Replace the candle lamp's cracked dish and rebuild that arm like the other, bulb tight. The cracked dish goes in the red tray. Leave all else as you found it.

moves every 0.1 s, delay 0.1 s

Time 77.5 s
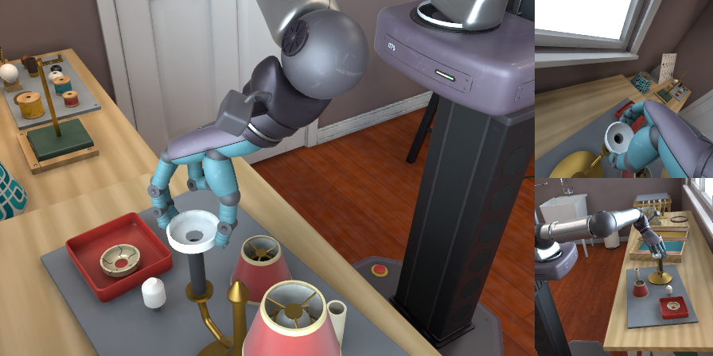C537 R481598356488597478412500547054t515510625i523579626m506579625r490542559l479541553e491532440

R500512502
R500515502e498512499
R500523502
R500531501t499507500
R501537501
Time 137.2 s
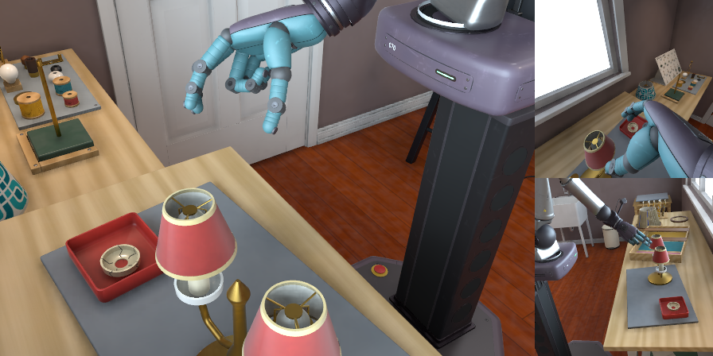C537 R491573375468575441412500547082t515498625i524595626m507595626r490541566l478539560e543469448

hold
hold
hold
hold
hold
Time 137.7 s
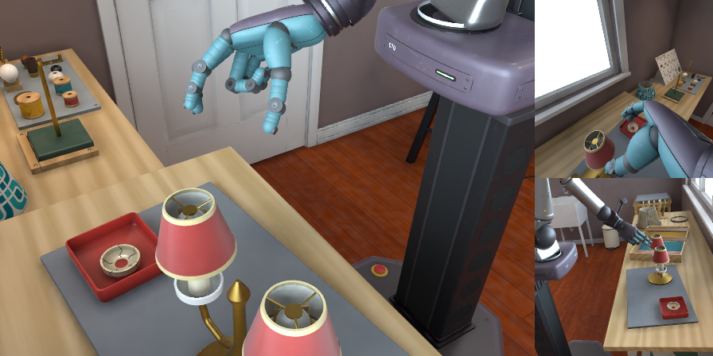C537 R491573375469575441412500547082t515498625i524595626m507595626r491541566l478539560e543469448

hold
hold
hold
hold
hold
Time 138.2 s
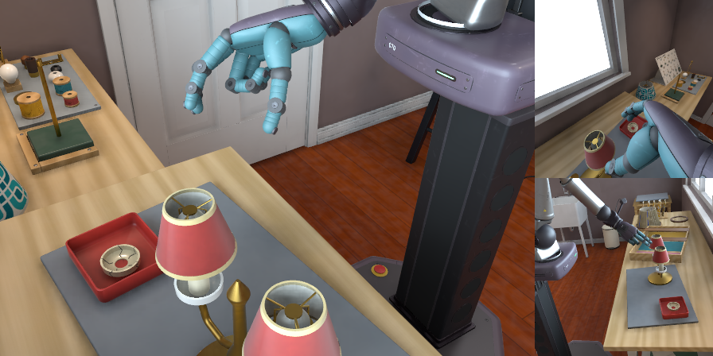C537 R491573375469575441412500547082t515498625i524595626m507595626r490541566l478539560e543469448

done
